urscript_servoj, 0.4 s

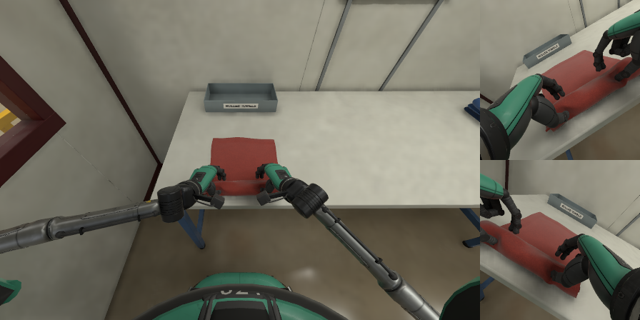R joints -2 31 -29 123 4 -49 41, 431 -75 836, 23 28 -93, 95 13 28, 33, tips 15 23 124, 24 71 125, 6 71 126, -10 41 64, -21 39 59. L joints 43 56 -80 124 -5 -49 90, 422 69 836, 23 -29 -93, -95 14 -28, 33, tips 15 -23 124, 24 -71 125, 7 -71 125, -10 -41 64, -22 -39 60. Torso joints 290. Base. Head 0 46. Camera 114 0 1340, 64 0 -77, 0 -100 0
servoj([-0.0263, 0.5476, -0.5124, 2.1536, 0.0686, -0.8524, 0.7230]) # right
rq_move(168) # right
set_thumb([0.015, 0.023, 0.124]) # right
set_index([0.024, 0.071, 0.125]) # right
set_middle([0.006, 0.071, 0.126]) # right
set_ring([-0.010, 0.041, 0.064]) # right
set_little([-0.021, 0.039, 0.059]) # right
servoj([0.7496, 0.9746, -1.3984, 2.1711, -0.0903, -0.8600, 1.5710]) # left
rq_move(166) # left
set_thumb([0.015, -0.023, 0.124]) # left
set_index([0.024, -0.071, 0.125]) # left
set_middle([0.007, -0.071, 0.125]) # left
set_ring([-0.010, -0.041, 0.064]) # left
set_little([-0.022, -0.039, 0.060]) # left
set_torso([0.290])
set_base([0.000, 0.000, 0.0000])
set_head([-0.0012, 0.7993])

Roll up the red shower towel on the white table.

servoj([-0.0260, 0.5512, -0.5099, 2.1570, 0.0730, -0.8542, 0.7224]) # right
rq_move(167) # right
set_index([0.024, 0.070, 0.125]) # right
set_middle([0.006, 0.070, 0.126]) # right
set_ring([-0.010, 0.041, 0.066]) # right
servoj([0.7522, 0.9763, -1.3969, 2.1752, -0.0854, -0.8621, 1.5684]) # left
rq_move(171) # left
set_index([0.024, -0.070, 0.125]) # left
set_middle([0.007, -0.070, 0.125]) # left
set_ring([-0.010, -0.041, 0.066]) # left
set_little([-0.021, -0.040, 0.060]) # left
